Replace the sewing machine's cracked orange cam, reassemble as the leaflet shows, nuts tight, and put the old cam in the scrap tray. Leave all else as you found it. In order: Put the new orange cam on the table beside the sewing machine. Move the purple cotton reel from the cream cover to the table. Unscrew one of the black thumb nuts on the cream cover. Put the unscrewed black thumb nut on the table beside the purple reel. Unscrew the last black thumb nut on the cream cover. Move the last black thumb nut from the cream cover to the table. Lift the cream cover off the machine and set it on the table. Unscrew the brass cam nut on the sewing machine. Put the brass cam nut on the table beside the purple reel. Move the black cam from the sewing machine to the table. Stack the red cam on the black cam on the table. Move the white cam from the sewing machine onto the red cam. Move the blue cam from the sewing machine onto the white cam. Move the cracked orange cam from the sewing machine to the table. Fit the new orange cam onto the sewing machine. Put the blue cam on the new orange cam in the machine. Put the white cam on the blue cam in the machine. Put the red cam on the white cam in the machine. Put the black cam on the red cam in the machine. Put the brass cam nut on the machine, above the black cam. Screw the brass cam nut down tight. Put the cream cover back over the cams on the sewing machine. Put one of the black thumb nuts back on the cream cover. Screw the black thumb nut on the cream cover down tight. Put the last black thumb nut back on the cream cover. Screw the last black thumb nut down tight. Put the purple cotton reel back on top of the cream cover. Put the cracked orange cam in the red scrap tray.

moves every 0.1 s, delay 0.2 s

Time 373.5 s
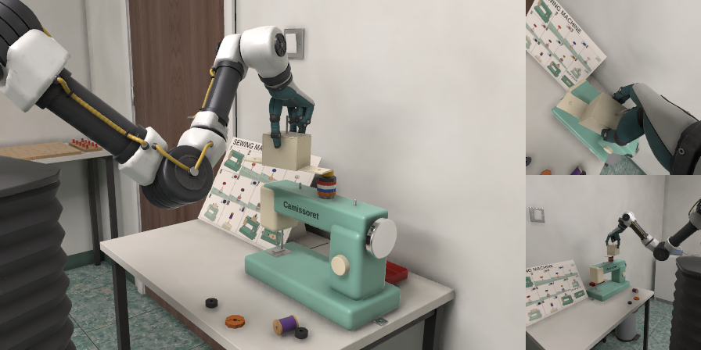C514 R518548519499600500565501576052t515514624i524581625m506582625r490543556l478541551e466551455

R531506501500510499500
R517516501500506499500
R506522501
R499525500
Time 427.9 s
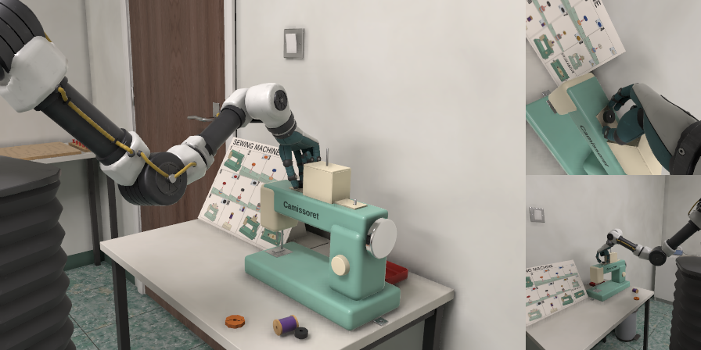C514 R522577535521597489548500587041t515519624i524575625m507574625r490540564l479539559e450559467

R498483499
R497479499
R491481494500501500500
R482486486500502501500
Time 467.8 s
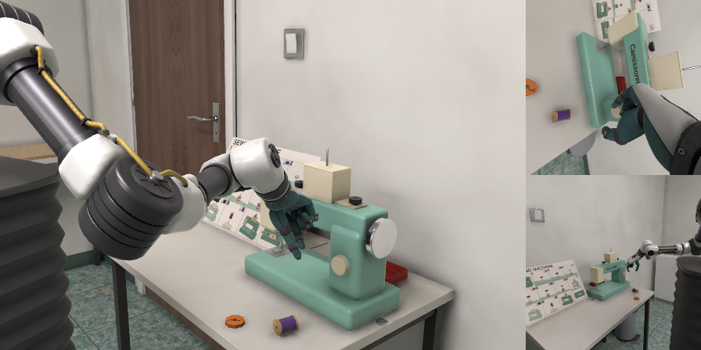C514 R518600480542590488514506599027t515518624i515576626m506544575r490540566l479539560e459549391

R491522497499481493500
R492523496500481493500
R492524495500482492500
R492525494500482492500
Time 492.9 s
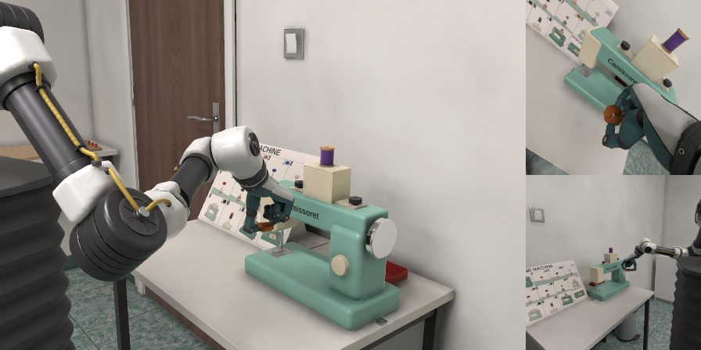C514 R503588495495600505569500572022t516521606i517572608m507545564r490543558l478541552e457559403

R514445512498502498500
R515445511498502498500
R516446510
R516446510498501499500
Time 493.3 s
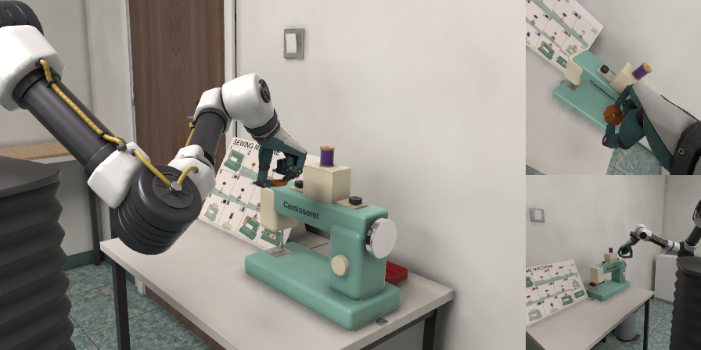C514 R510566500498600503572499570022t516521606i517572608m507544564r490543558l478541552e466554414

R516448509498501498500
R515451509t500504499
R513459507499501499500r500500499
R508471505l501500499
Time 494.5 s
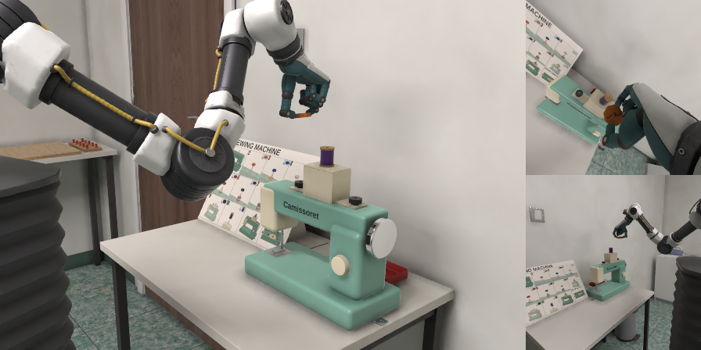C514 R520537505500600500573500568022t516521606i517572608m507544564r490543557l479541551e474546440

B497495505
B496493507
B495490509
B494488511
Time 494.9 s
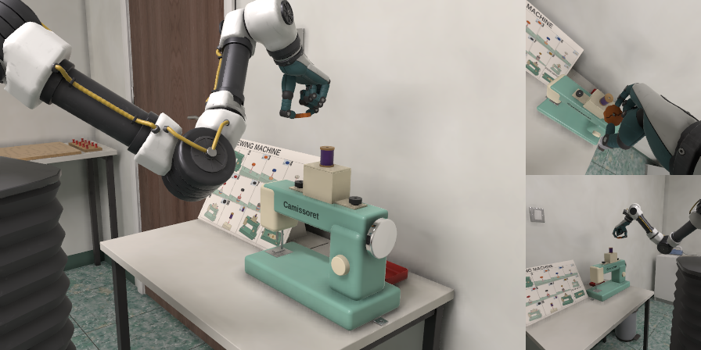C514 R520537505500600500572500569022t516521606i517572608m507544564r490543557l479541551e475546439

B493486513
B492484515
B490482517
B489480519
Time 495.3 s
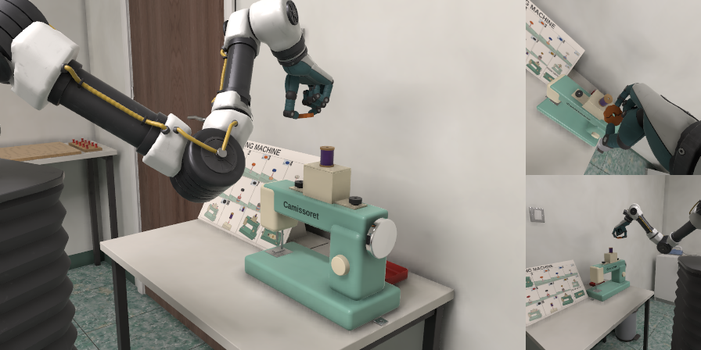C514 R522537505500600500569500572022t516521606i517572608m507544564r490543557l479541551e479546438

B488478520
B488476522
B487474524
B486473526
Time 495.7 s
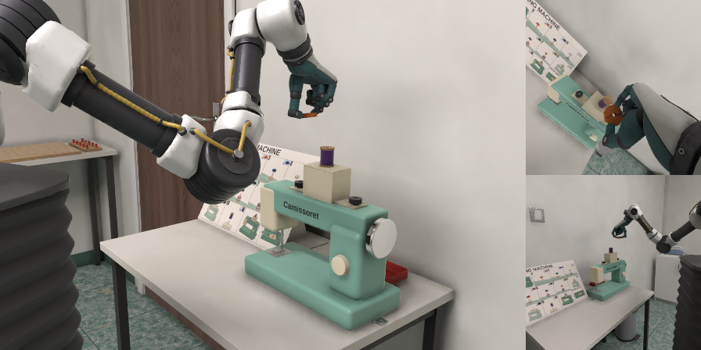C514 R524537506500600500565500576022t516521606i517572608m507544564r490543557l479541551e486546436

B485472527
B484470529
B483467530
B483466532
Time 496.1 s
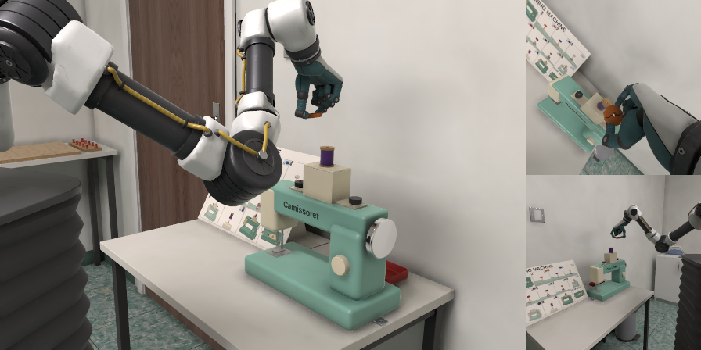C514 R526537507500600500558500581022t516521606i517572608m507544564r490543557l479541551e494546434

B482465533
B481464533
B481462535
B481462535
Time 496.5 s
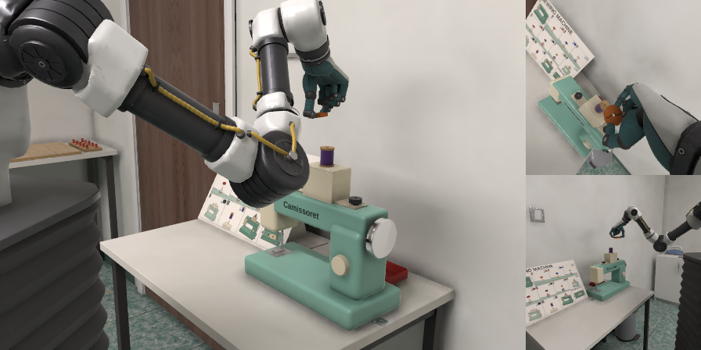C514 R529537508500600500550500587022t516521606i517572608m507544564r490543557l479541551e505546432

B480461537
B480460538
B480459538
B479459538
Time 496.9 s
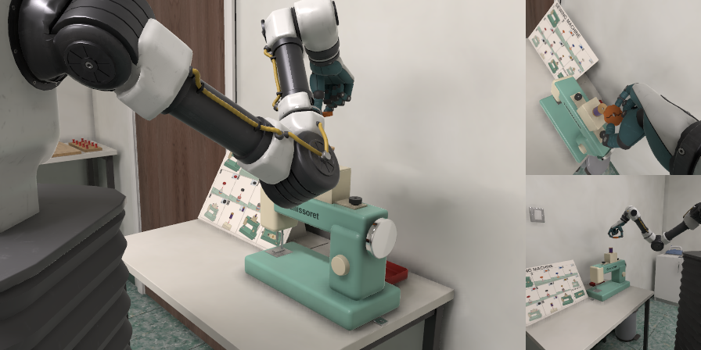C514 R533537510500600500540500592022t516521606i517572608m507544564r490543557l479541551e517546432

B479458539
B479458540
B478458540
B479458539
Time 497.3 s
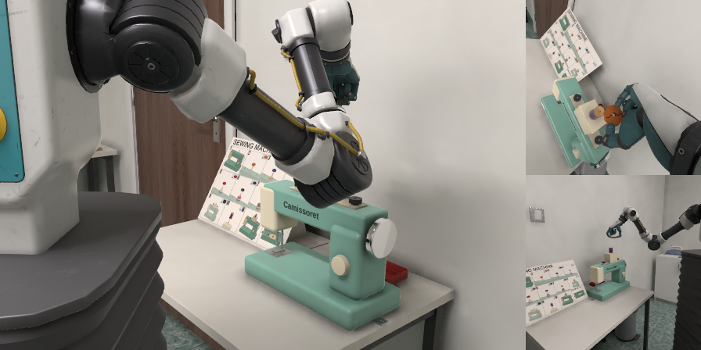C514 R536537513500600500528500596022t516521606i517572608m507544564r490543557l479541551e529546434

B479457539
B479458539
B479458539
B479458539
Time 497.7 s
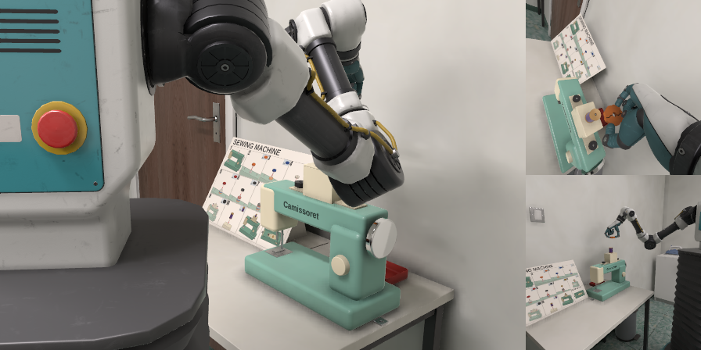C514 R539537516500600500517500599022t516521606i517572608m507544564r490543557l479541551e542546436

B479460538
B479460538
B480460537
B481461536
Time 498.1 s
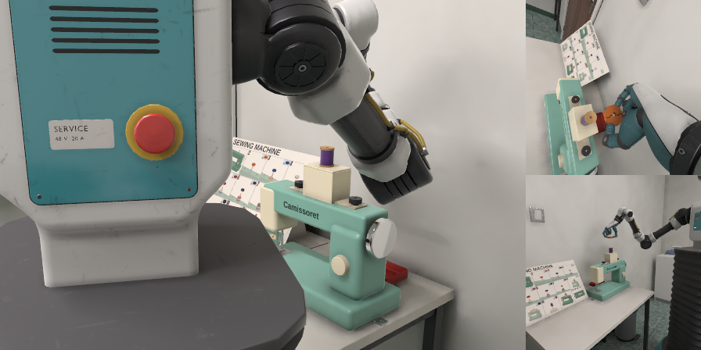C514 R541537519500600500505500600022t516521606i517572608m507544564r490543557l479541551e554546441

B480461536
B481463535
B482464534
B482466532
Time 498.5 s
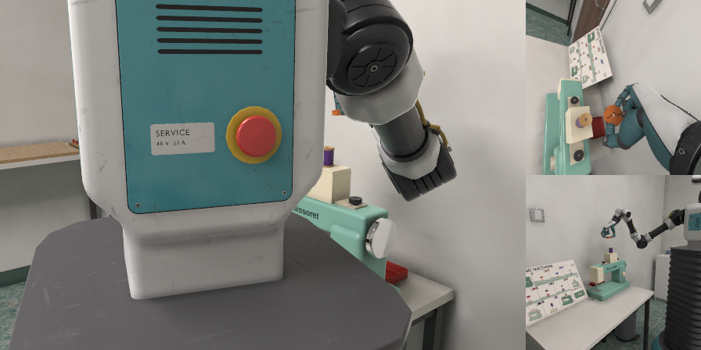C514 R544537523500600500493500600022t516521606i517572608m507544564r490543557l479541551e564546446

B483467531
B484468530
B484470529
B485471527
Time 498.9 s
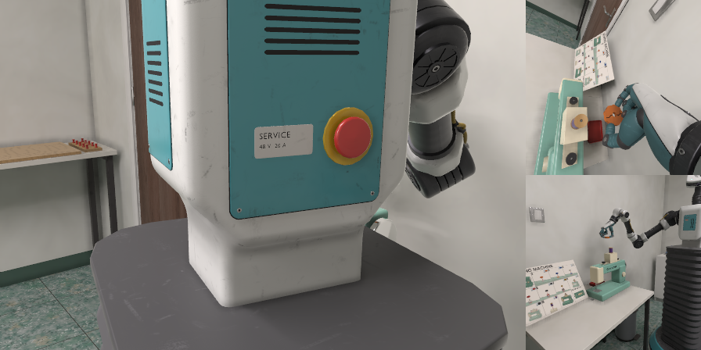C514 R545537525500600500484500599022t516521606i517572608m507544564r490543557l479541551e573546451

B486473525
B487475524
B488476523
B489478520
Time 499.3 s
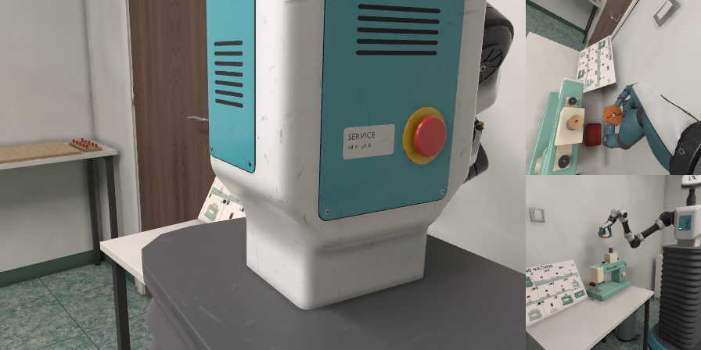C514 R546537528500600500477500597022t516521606i517572608m507544564r490543557l479541551e579546456

B490481518
B490483517
B491485515
B493486512
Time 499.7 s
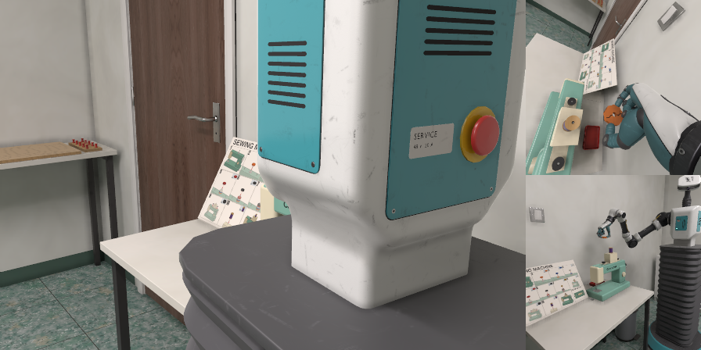C514 R546537530500600500471500596022t516521606i517572608m507544564r490543557l479541551e584546460

B494488510
B495491509
B496493507
B498495505
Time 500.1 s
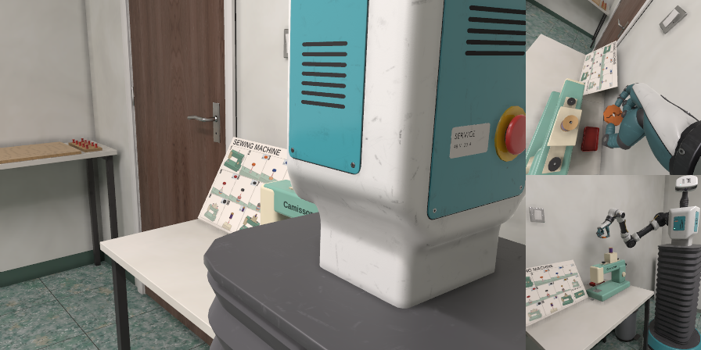C514 R547537531499600500468500595022t516521606i517572608m507544564r490543557l479541551e587546462

hold
hold
hold
hold
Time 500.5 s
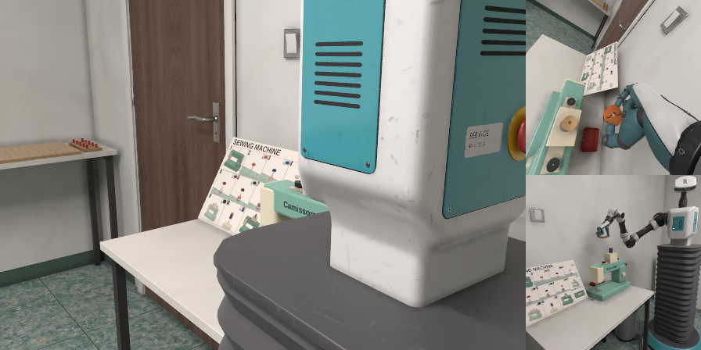C514 R547537532500600500467500594022t516521606i517572608m507544564r490543557l479541551e587546463

hold
hold
hold
hold
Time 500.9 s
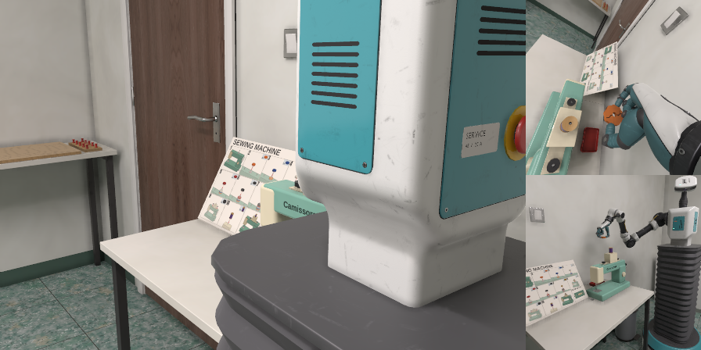C514 R547537532500600500467500594022t516521606i517572608m507544564r490543557l479541551e587546463

hold
hold
hold
R499497497
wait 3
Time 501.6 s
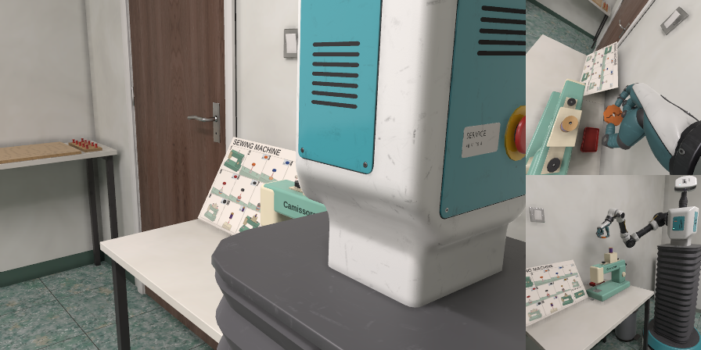C514 R546537531500600500467500594022t516521606i517572608m507544564r490543557l479541551e587546463

R501504500
R504511501500499501500
R508524502501498501500
R512535504502497502500
R514545505502496503500
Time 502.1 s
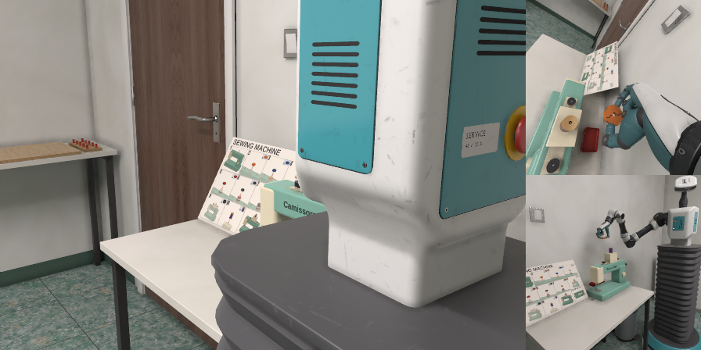C514 R547540532499600500466500594022t516521606i517572608m507544564r490543557l479541551e594546461

R515548506502496504500t499505498i501494498m500500499
R516550506502495504500i501493498r500501499
R516550507503494505500t500506498
R515550507503494505500t500507498i501492497
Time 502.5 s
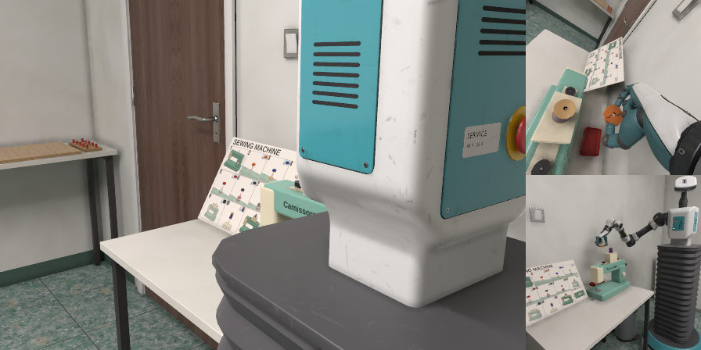C514 R554560535495600502461496592022t516521606i517572608m507544564r490543557l479541551e612545451

R516551507503494505500t500508498m500501499
R516551507503494505500l500501500
R516551507503494505500
R515551507502495505500
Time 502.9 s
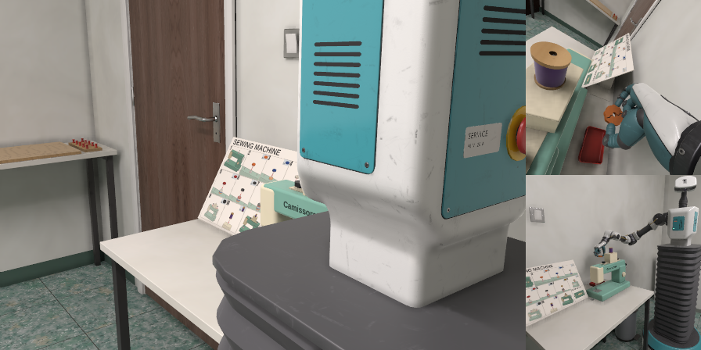C514 R560581538488599505453490588022t516521606i517572608m507545563r490543556l479541551e618545445

R514550507502495504500
R512547506502496503500
R510542504501497502500
R506531502501498501500
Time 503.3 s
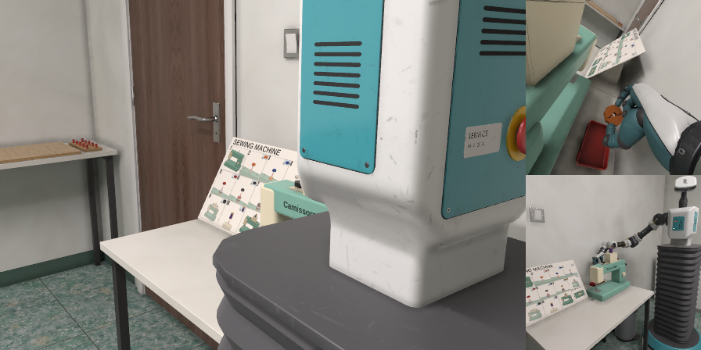C514 R566603542481598506447485584023t516521606i517572608m507545562r490543556l478542551e613552443

R502518500501498501500
R500507499t500506498i501493498
Rt501504499i501495499
R499498499t501503499i501496499m500499501l500499500
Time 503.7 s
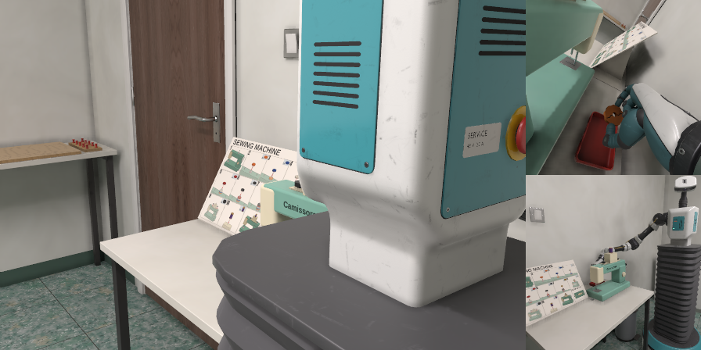C514 R569616543478597506445483582023t516521606i517572608m507545562r490543556l478542551e608555444

Rm500499502r500499501l500499501
Rt500503499
R500501499
R500508498e500509501
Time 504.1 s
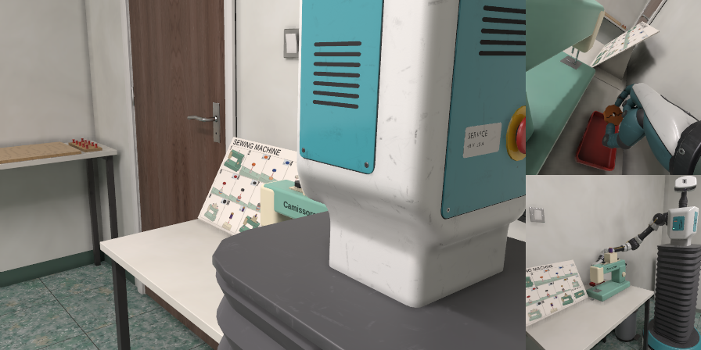C514 R569616543479597506445483582022t517521606i517572608m507544564r490543557l478541551e608555444

R499516498e501518501
R499523498e501524501
R500521500e501522502
R500518500e502520502
